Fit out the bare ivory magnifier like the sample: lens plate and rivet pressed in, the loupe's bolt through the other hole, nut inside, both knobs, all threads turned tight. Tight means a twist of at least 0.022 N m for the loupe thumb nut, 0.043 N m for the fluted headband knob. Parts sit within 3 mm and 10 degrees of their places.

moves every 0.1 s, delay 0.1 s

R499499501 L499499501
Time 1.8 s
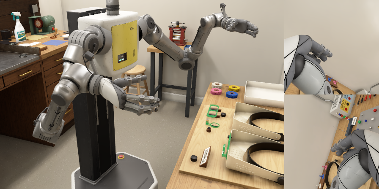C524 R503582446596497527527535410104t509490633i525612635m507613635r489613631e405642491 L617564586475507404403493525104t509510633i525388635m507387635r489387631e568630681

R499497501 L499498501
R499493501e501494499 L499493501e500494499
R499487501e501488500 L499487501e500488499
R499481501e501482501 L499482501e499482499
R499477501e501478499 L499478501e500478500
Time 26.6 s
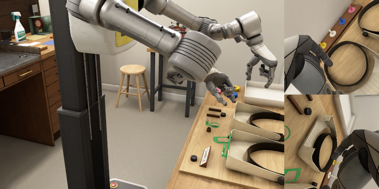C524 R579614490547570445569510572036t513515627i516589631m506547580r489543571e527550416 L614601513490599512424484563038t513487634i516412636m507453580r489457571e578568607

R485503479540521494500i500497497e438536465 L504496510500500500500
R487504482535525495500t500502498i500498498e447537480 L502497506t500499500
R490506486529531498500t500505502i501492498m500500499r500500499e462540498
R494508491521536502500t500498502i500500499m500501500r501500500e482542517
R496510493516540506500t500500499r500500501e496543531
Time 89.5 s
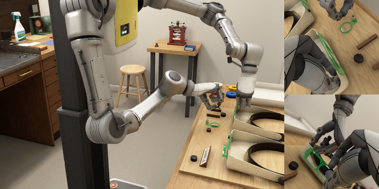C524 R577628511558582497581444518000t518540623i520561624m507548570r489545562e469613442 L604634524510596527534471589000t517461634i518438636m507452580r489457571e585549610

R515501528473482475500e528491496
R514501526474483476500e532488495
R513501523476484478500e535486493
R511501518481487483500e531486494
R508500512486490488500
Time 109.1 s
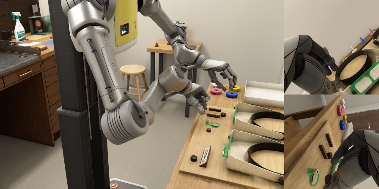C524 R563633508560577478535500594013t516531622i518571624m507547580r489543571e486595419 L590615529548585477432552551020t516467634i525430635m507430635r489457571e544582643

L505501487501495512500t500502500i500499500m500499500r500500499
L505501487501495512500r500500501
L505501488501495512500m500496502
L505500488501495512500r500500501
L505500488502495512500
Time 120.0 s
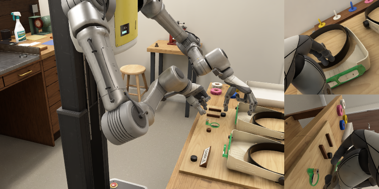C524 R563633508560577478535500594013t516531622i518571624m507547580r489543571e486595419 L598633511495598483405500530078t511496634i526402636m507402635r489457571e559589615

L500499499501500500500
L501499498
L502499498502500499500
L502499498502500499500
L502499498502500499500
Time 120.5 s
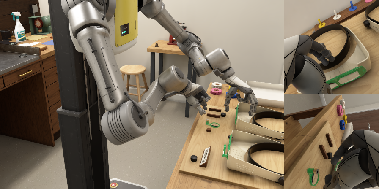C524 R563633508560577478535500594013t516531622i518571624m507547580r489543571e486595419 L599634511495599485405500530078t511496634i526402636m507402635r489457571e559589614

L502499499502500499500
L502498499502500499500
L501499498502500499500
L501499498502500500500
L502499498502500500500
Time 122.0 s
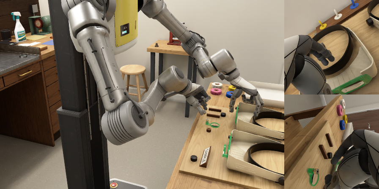C524 R563633508560577478535500594013t516531622i518571624m507547580r489543571e486595419 L603633509499600495405500530078t511496634i526402636m507402635r489457571e564587607

L501499499502500499500
L501499499502501499500
L502499498502501499500
L502499498502500499500
L502499499e505496494
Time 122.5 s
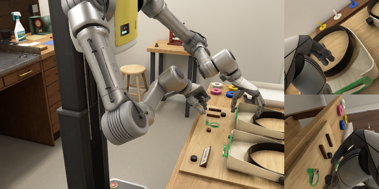C524 R563633508560577478535500594013t516531622i518571624m507547580r489543571e486595419 L605633508500600498405500531078t511496634i526402636m507402635r489457571e565587605

L502502499501500500500
L500507500501500500500
L499511500
L499513500
L499511500
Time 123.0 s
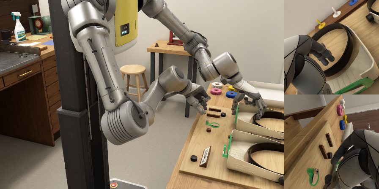C524 R563633508560577478535500594013t516531622i518571624m507547580r489543571e486595419 L605637508500600500405500530078t511497634i526402636m507402635r489457571e565586603

R499499500
hold
L499499500
hold
Li500502500m500503500
Lt500498500i500504500m500505500
Lm500505500
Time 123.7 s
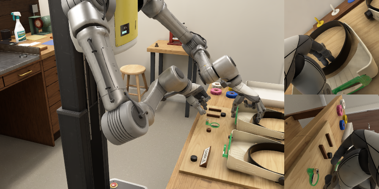C524 R563632508560577478535500594013t516531622i518571624m507547580r489543571e486595419 L605639507500600500405500530077t511497634i526403636m507404635r489457571e564588603

Li500504500m500505500
Lt500498500i500499500m500505500
Lt500496500i500501500m500502500
Lt501475499i499512500m499511498r500500498
Lt504451490i498524497m499522494r500500497
Lt507436479i498533494m499532490r500500497
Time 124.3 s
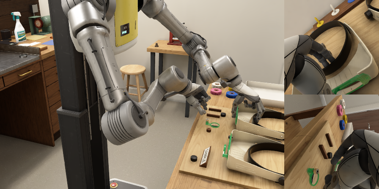C524 R563632508560577478535500594013t516531622i518571624m507547580r489543571e486595419 L605639507500600500405500530069t511494634i526407636m507409635r489457571e564588603

Lt506438479r500500497
Lt507437476i497536492m499535488r500500497
Lt507437476i497536492r500500497
Lt507437476r500499497
Lt507436475r500499497
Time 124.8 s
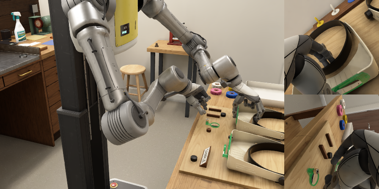C524 R563632508560577478535500594013t516531622i518571624m507547580r489543571e486595419 L605639507500600500405500530065t512491635i526409636m508410635r489457565e564588603

Lt507436475r500499497
Lt507436475
Lt507436475r500499498
Lt507436475r500499499
Lt507436475r500498499
Lt507436475
Lt507436475
Lt508436475
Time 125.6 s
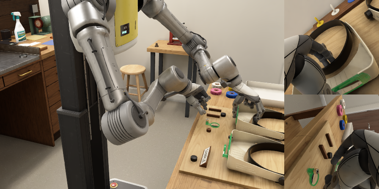C524 R563632508560577478535500594013t516531622i518571624m507547580r489543571e486595419 L605639507500600500405500530065t512491634i527409636m509410635r489453560e564588603

Lt508436475
Lt508436475
Lt508436475
Lt508436475
Lt508436475
Lt508436475
Lt508436475
Lt508436475
Lt508436475
Lt508436475
Lt508436475
Lt508436475
Lt508436475
Lt508436475
Lt508436475
Lt508436475
Lt508436475
Lt508436475
Lt508436475
Lt508436475
Lt508436475
Lt508436475
Lt508436475
Lt509436475i497535492
Lt509436475m497535488
Lt509436475
Lt509436475
Lt509436475
Lt509436475
Lt509436475
Lt509436475
Lt509436476m497534489
Lt509436476i496534493
Lt509436475
Lt509436475
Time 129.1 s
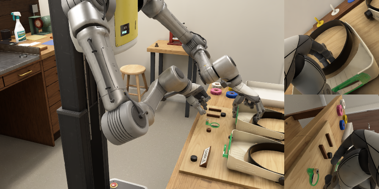C524 R563632508560577478535500594013t516531622i518571624m507547580r489543571e486595419 L605639507500600500405500530065t512491634i527409635m508410635r489453560e564588603

Lt509436475
Lt509436475
Lt509436475
Lt509436475
Lt509436475
Lt509436475
Lt509436475
Lt509436475
Lt509436475
Lt509436476
Lt504464494i498518498m498518496
Lt500501500i500501500m500501500
Li500499500m501500500
Lm500499500
Lt500499500i500499500m500499500
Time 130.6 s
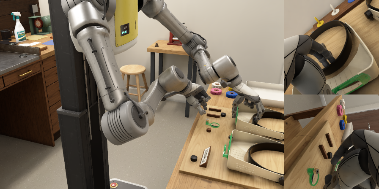C524 R563632508560577478535500594013t516531622i518571624m507547580r489543571e486595419 L605639507500600500405500530070t511495634i526408635m508409635r489453560e564588603

Li500499500m500499500
Lt500502499i500495500m500495500
Lt499504499i500492500m499491500r500502505
L499496501i500492500
L499491501t500501500i500497500m499497500r500501506
L499487500t500498501i499501500m500501500r500501506
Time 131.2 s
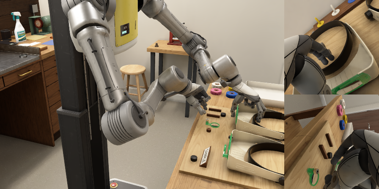C524 R563632508560577478535500594013t516531622i518571624m507547580r489543571e486595419 L605638508500600500405500530083t511498633i526398636m507400635r489455565e564588603

L499485499t500497501m500503500r500501505
L499488500i500503500m500503500
Lr500501502
Li500503500
hold
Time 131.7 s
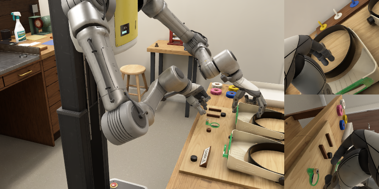C524 R563632508560577478535500594013t516531622i518571624m507547580r489543571e486595419 L605634508500600500405500530077t511495634i526402636m507403635r489457571e566586603

hold
Lt500499500i500502500m500503500
Lt501495500i500506500m500507500
Lt501492500i500509500m500510500
Lt500502500i500510500m500511500
Li500510500m500511500
Li500510500m500510500
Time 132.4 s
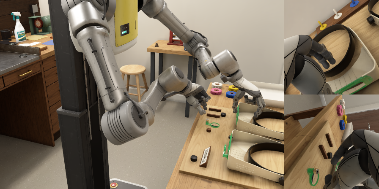C524 R563632508560577478535500594013t516531622i518571624m507547580r489543571e486595419 L605634508500600500405500530063t512492634i526413636m507413635r489457572e566586603

Li500511500m500510500
Lt500502500i500511500m500510500
Lm500506500
Li500506500m500506500
Lt500499500i500501500m500501500
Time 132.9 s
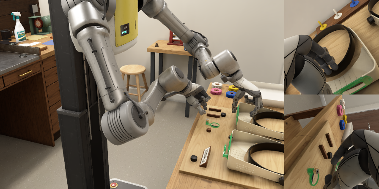C524 R563632508560577478535500594013t516531622i518571624m507547580r489543571e486595419 L605634508500600500405500530052t511497634i526429636m507429636r489457572e566586603

Lt500493500i500503499m500503499r500499498
Lt500499500i500502500m500502500r500499500
Lt500498500
Lt501496499r500500501
Lt501492500
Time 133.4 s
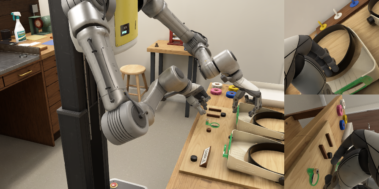C524 R563632508560577478535500594013t516531622i518571624m507547580r489543571e486595419 L605634508500600500405500530044t511494634i526433636m507433636r489456571e566586603

Lt502490500
Lt501493500i500503499m500503499
Lt501490499i499506498m500505498r500500497
Lt501486498i499507498m499507497
Lt500488499r500500497
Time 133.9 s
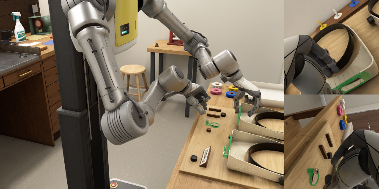C524 R563632508560577478535500594013t516531622i518571624m507547580r489543571e486595419 L605634508500600500405500530029t513483634i525438634m507437634r489456570e566586603

Lt501487498i499507499m500507499r500500497
Lt500490498i500507499m500507499r500500497
Lt500491498i500507499m500506499r500500497
Lt500493499i500505500m500505500r500499497
Lt501496502i501490503m500487503r500501506
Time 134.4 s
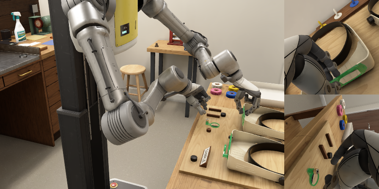C524 R563632508560577478535500594013t516531622i518571624m507547580r489543571e486595419 L605634508500600500405500530004t516468632i525448633m506447632r489456565e566586603

L498499500t501495502i503484503r500501506
L496499501t500496502i501487501m500488502r500500506
L494499502
L494500502i499499500r500500501
L493500502t500501500e501499502
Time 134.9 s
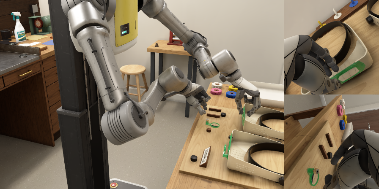C524 R563633508560577478535500594013t516531622i518571624m507547580r489543571e486595419 L604634508500600500405500530014t516464635i526433635m507433635r489456572e565586604

L493499502
L494499502
L494499502500501500500
L493499502
L493499502m500501500
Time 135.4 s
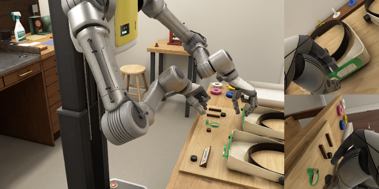C524 R563632508560577478535500594013t516531622i518571624m507547580r489543571e486595419 L601634509500600500405500531016t516465635i526432636m507432635r489457572e565587605

L493499502
L493499502
L493499502i500502500
L493500502m500501500
Li500502499
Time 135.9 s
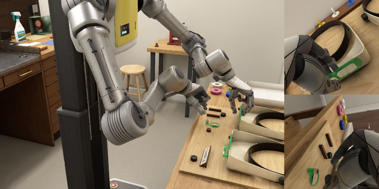C524 R563632508560577478535500594013t516531622i518571624m507547580r489543571e486595419 L598634510500600500405500531016t516465635i526433636m507433636r489457572e564587606

L497499501
L498499500
Lt501496500m500504500
Lt501494500i500499500m500506500
Lt501494500m500501500
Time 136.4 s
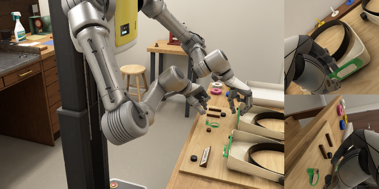C524 R563632508560577478535500594013t516531622i518571624m507547580r489543571e486595419 L597634510500600500405500531012t516463635i526434635m507435636r489457572e563588607

Lt501495500m500499499
Lt501495500
Lt500499499m500502499
Lt500495498i499503500m500506499r500500499
Lt501490496i499506499m500508498r500500497
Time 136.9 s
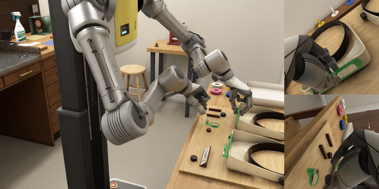C524 R563632508560577478535500594013t516531622i518571624m507547580r489543571e486595419 L597634510500600500405500531006t517456634i526433635m507435635r489457572e563588607

Lt501487495i499507498m499508497r500500497
Lt501488495i499504498r500500497
Lt501488496m499508497r500500497
Lt501489496r500500497
Lt501489496r500500497
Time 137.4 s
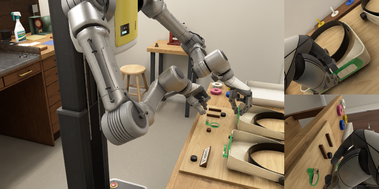C524 R563632508560577478535500594013t516531622i518571624m507547580r489543571e486595419 L597634510500600500405500531001t518454633i525436634m506437636r489456567e563588607

Lt500489495r500499497
Lt500489495m500508496r500499497
Lt500489496r500499497
Lt500489496
L498498501500501500500t500488496r500499498
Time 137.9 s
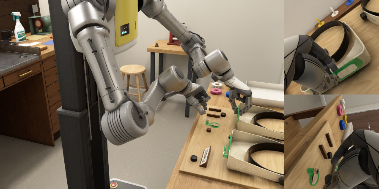C524 R563632508560577478535500594013t516531622i518571624m507547580r489543571e486595419 L597634510500600500405500531001t518455633i525437634m507438635r489455562e563588607

L497499501t500488496
L496499501500501500500t500488496r500498499
L495499501500501500500t500489496
L495499501500501500500t500489496
L495499501500501500500t500489496
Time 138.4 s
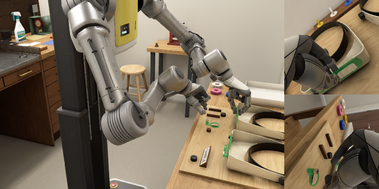C524 R563632508560577478535500594013t516531622i518571624m507547580r489543571e486595419 L596634511500600500406500533001t518454634i525436634m507438635r489453560e563588608

L495499502500502500500t500489496
L495499502t500489496
L496499501t500489496
Lt500489496
Lt499489496
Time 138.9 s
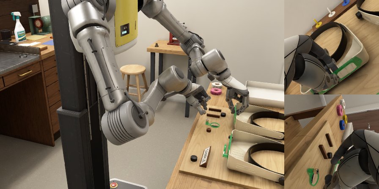C524 R563632508560577478535500594013t516531622i518571624m507547580r489543571e486595419 L594634511500600500406500535001t518454634i525436634m507438635r489453560e562588609

Lt499489496
Lt499489496
L499497500t499489496
L499496500500501501500t499489496
L500495500t499489496
L500494500500500502500t499489496
L500495500t499489496
Lt499489496
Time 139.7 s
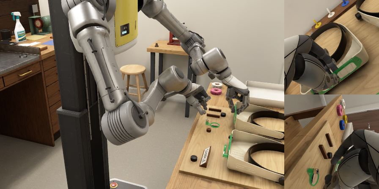C524 R563632508560577478535500594013t516531622i518571624m507547580r489543571e486595419 L594633511498600500407498536001t518454634i525436634m507438635r489453560e563587609

L500498500501500500500t499489496i500503500
Lt499489496
L499499500t499489495
Lt499489496
L498500502500501499500t499489496
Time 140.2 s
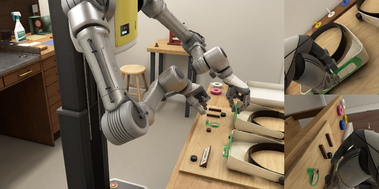C524 R563632508560577478535500594013t516531622i518571624m507547580r489543571e486595419 L595632511497600501407497536001t518454633i525436635m507438635r489453560e564587608

L496500504499503499500t499489496
L494501505499505498500t498489496
L494502506499506498500t498489496
L495502504500505498500t498489496
L497502502t498489496
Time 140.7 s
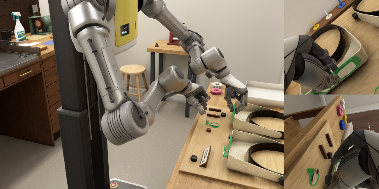C524 R563632508560577478535500594013t516531622i518571624m507547580r489543571e486595419 L593633513500600500409500542001t518454633i525435635m507438635r489453560e563586612

L498502500500501500500t499495498i500502499m500504498e502497501
L499500500t500499500i500501500m500499500
Lt500501500i500499500
Lm500499500
Lt500500499i500499500m500499500
Lt500501500i500498500m500498500
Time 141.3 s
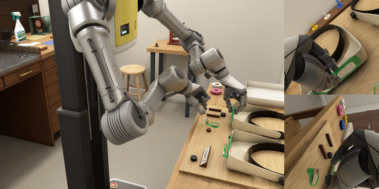C524 R563632508560577478535500594013t516531622i518571624m507547580r489543571e486595419 L593634513500600500410500544005t517456634i525434635m507437635r489453560e563586613

Lt499505500i500495500m500495500
Lt498512500i500494500m500494500r500502505
Lt498510500m500496500
Li500499500r500501506
Li500501500r500501506
Li500502500r500501505
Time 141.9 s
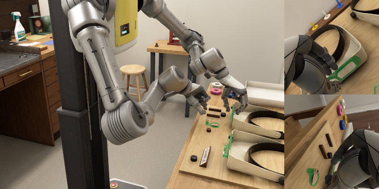C524 R563632508560577478535500594013t516531622i518571624m507547580r489543571e486595419 L593634513500600500410500544022t516467634i525428635m507431635r489455565e563585613

L499497500i500502500r500501504
L499492500
L501490504500498500500
L504492511500496500500
L506495518500494500500
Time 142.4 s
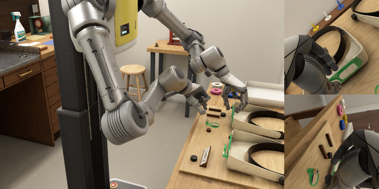C524 R563632508560577478535500594013t516531622i518571624m507547580r489543571e486595419 L593631514500600500410500543021t516468634i525430635m507430635r489456571e563585614

L508497523500493500500
L508499522500493500500
L507500517500495500500
L504500510500497500500
L501499504
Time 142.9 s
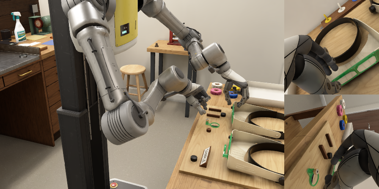C524 R563632508560577478535500594013t516531622i518571624m507547580r489543571e486595419 L597630524500600500406500533021t516468634i525430635m507430635r489456571e561584620

hold
hold
hold
L498504500501499499500e501500498
L497508500501498499500
L497511500500498500500
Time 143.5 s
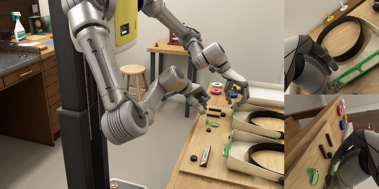C524 R563632508560577478535500594013t516531622i518571624m507547580r489543571e486595419 L598631525500600500405500531021t516468634i525430635m507430635r489456571e561583621

L498511500
L498509500
L498507500
L497504501
L496501501
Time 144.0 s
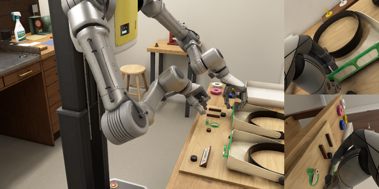C524 R563632508560577478535500594013t516531622i518571624m507547580r489543571e486595419 L597636525500600500405500530021t516468634i525430635m507430635r489456571e559586620

L496499501
L496499501
L497499501
L497499500
L498499500
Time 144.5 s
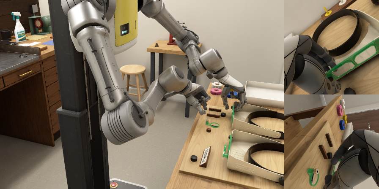C524 R563632508560577478535500594013t516531622i518571624m507547580r489543571e486595419 L596637525500600500405500530021t516468634i525430635m507430635r489456571e558586621

hold
hold
L500495500t499505500i500496500m500496500
L502490499t499508500i500492500m500491500
L502483499t498510500i500490500m500489500
